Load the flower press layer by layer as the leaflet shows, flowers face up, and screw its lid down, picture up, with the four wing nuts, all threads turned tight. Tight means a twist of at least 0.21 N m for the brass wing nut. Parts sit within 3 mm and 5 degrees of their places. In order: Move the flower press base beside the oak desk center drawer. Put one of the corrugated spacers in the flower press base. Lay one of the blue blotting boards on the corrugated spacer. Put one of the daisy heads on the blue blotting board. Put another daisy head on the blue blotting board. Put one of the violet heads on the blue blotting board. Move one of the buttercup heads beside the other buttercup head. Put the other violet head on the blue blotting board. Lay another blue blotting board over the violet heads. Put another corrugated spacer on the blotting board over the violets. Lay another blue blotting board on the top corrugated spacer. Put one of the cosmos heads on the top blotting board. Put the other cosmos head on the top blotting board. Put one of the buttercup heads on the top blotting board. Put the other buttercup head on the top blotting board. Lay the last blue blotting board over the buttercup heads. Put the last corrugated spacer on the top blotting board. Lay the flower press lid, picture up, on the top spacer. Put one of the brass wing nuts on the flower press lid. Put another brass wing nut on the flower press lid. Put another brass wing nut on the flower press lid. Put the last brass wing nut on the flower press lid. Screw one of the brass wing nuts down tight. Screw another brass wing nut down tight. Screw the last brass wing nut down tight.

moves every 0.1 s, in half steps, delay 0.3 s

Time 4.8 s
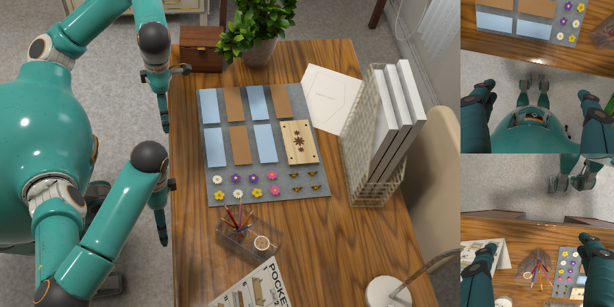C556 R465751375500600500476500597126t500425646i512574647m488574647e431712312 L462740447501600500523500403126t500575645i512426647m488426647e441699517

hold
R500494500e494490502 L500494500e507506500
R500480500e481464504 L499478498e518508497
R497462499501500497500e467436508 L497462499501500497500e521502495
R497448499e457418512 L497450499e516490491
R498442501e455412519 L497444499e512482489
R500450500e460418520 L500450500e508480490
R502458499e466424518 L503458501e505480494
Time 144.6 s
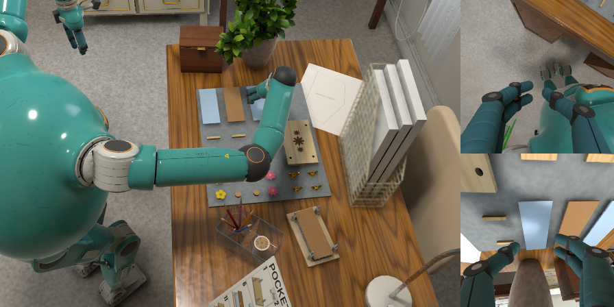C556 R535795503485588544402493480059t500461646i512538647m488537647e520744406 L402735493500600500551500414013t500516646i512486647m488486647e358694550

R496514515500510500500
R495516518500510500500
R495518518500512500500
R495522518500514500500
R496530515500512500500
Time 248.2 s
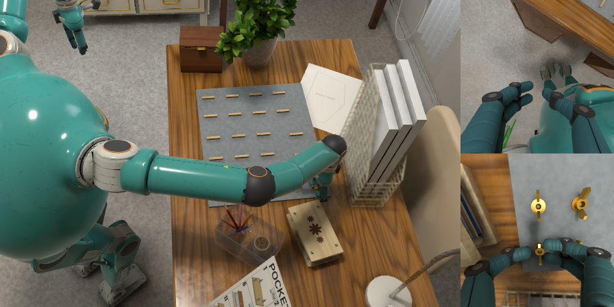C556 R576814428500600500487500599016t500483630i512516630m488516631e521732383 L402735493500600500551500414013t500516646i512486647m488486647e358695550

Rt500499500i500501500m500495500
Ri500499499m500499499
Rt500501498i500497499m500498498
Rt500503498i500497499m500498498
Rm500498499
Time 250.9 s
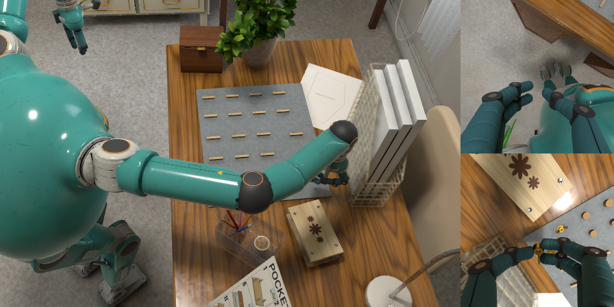C556 R575789420500600500404500528008t500487629i512513631m488511630e518722373 L402735493500600500551500414013t500516646i512486647m488486647e358695550

R498516458500436500500
R498518470500454500500
R500512486500476500500i500495497m500499500
hold
hold
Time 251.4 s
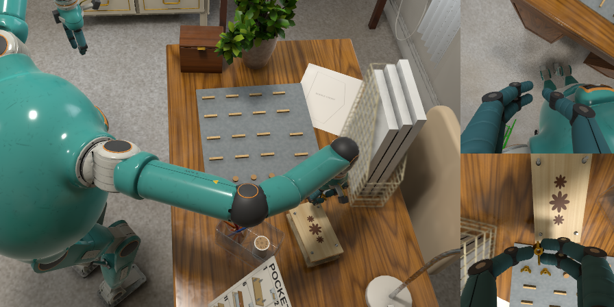C556 R574791408500600500407500463008t500487629i512513631m488511630e515720365 L402735493500600500551500414013t500516646i512486647m488486647e358695550

Rt500502499i500496498
hold
hold
hold
R498512501
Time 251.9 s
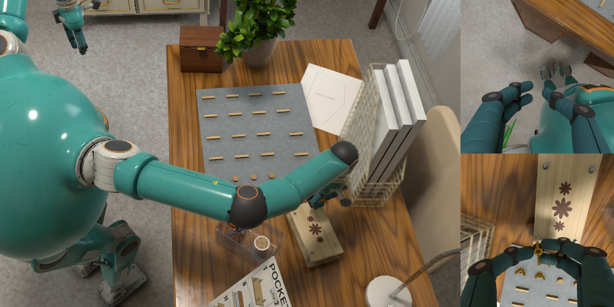C556 R574792407500600500410500457008t500487629i512513631m488510630e515720364 L402735493500600500551500414013t500516646i512486647m488486647e358695550

R496526501
R496534501
R497534499e501502504
R500524500
R500514500
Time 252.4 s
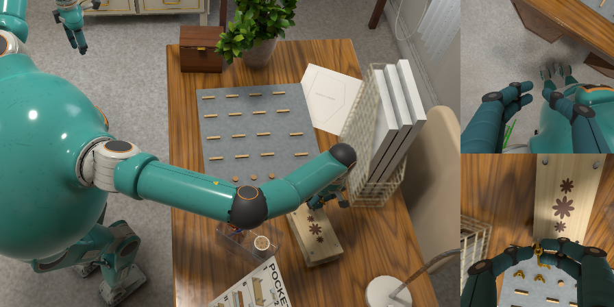C556 R574795407500600500410500457008t500486630i512513631m488510630e515721364 L402735493500600500551500414013t500516646i512486647m488486647e358695550

R500510500
R500510500
hold
hold
hold
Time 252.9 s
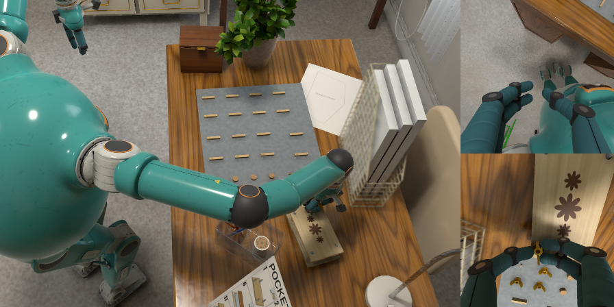C556 R574801408500600500410500457008t500486630i512513631m488510630e515722365 L402735493500600500551500414013t500516646i512486647m488486647e358695550

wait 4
R500502500
R500504500500506500500
R500504500500534500500
R499502498500568500500
R499500498500594500500
R499500498500608500500
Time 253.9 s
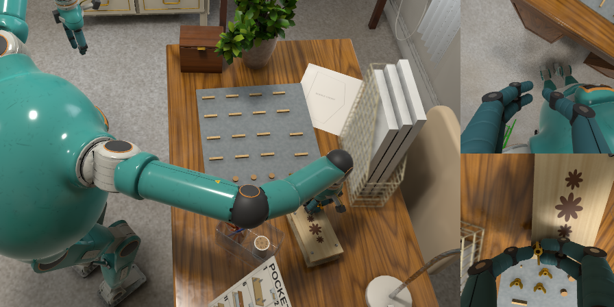C556 R574801408500600500409500459008t500486630i512513631m488510630e515723365 L402735493500600500551500414013t500516646i512486647m488486647e358695550

R499500498500612500500
R499500498500612500500i500498498
R499500498502612499500t500503498
R499500498502602499500
R499500498500564500500
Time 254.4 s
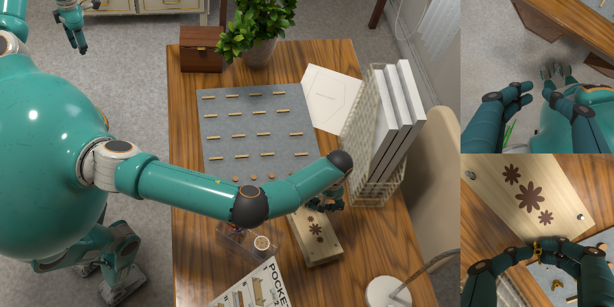C556 R574802407500600500405500531008t500486630i512512630m488511631e515723365 L402735493500600500551500414013t500516646i512486647m488486647e358695550

hold
R499500498500504500500t500502499i500499500
hold
hold
R500500500
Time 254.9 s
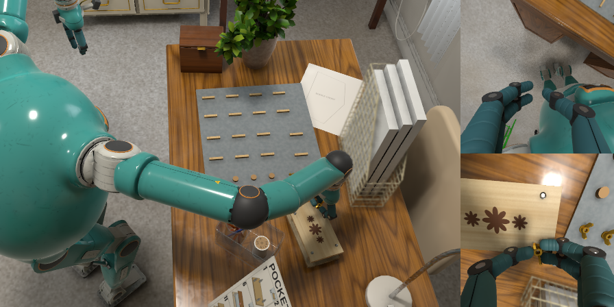C556 R574802407500600500457500590008t500486630i512511630m488512631e515722365 L402735493500600500551500414013t500516646i512486647m488486647e358695550

Rt500501500m500499500
Rt500499500i500501500m500501500
Rt500498500i500503500m500502500
Rt500496500i500504500m500504500
Rt500495500i500505500m500505500
Rt500494500i500506501m500507500
Rt500496500
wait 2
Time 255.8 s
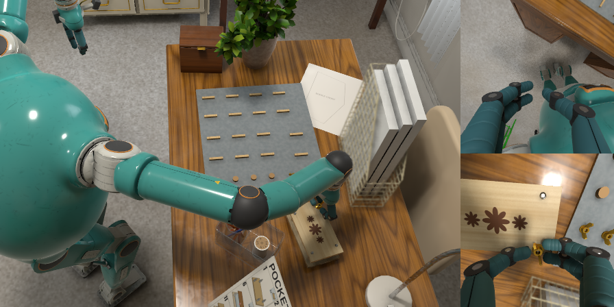C556 R573802407500600500457500590017t500482630i512516630m488516631e515722364 L402735493500600500551500414013t500516646i512486647m488486647e358695550

Ri500501500
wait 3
R500496500
R500486500
R497472502
R490454514500506500500e496480498
R480448531500514500500e496474501
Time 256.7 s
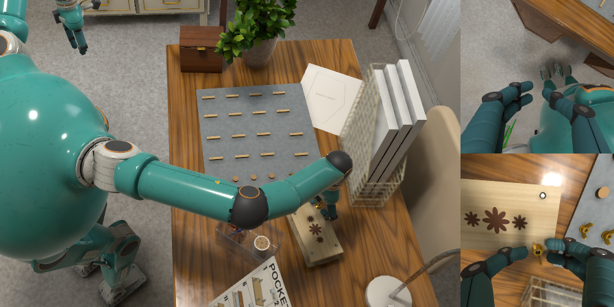C556 R573802407500600500457500590024t500478630i512520631m488521631e515722364 L402735493500600500551500414013t500516646i512486647m488486647e358695550

R462472561500524500500e500486507
R448506580501534502500
R453540573501532502500
R471558549500526500500
R483554524500518500500
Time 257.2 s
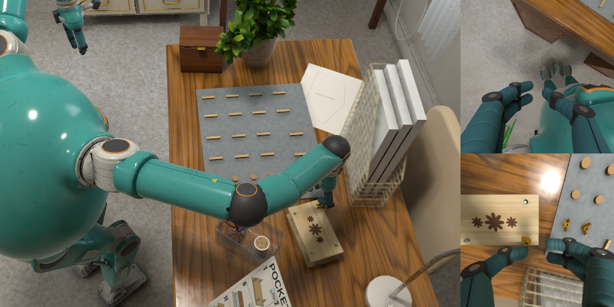C556 R570792412500600500464500593024t500478630i512520631m488521631e514718364 L402735493500600500551500414013t500516646i512486647m488486647e358695550

R491538511500510500500
R496518505
hold
hold
hold
